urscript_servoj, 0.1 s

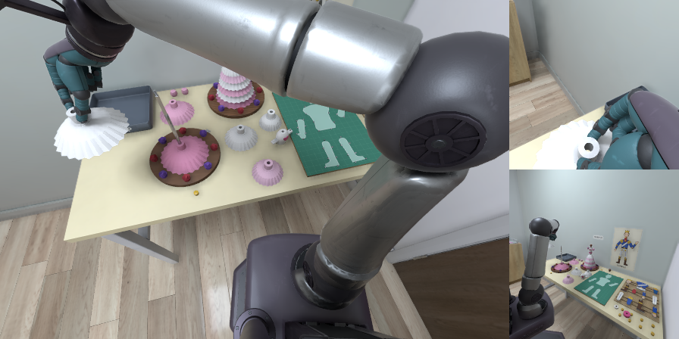R joints -13 13 50 78 12 53 10, 282 485 279, -39 29 -88, 59 81 0, 10, tips 16 29 124, 16 63 125, 6 45 63, -10 42 56, -22 42 51. Torso joints 437. Base. Camera 9 157 547, 52 2 -86, 3 -100 0
servoj([-0.2258, 0.2279, 0.8686, 1.3612, 0.2165, 0.9171, 0.1799])
rq_move(229)
set_thumb([0.016, 0.029, 0.124])
set_index([0.016, 0.063, 0.125])
set_middle([0.006, 0.045, 0.063])
set_ring([-0.010, 0.042, 0.056])
set_little([-0.022, 0.042, 0.051])
set_torso([0.437])
set_base([0.000, 0.000, 0.0000])

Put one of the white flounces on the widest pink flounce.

servoj([-0.0989, 0.2121, 0.8534, 1.2662, 0.2943, 1.0759, 0.0797])
rq_move(255)
set_thumb([0.016, 0.041, 0.121])
set_index([0.017, 0.053, 0.122])
set_ring([-0.010, 0.042, 0.057])
set_little([-0.021, 0.042, 0.051])
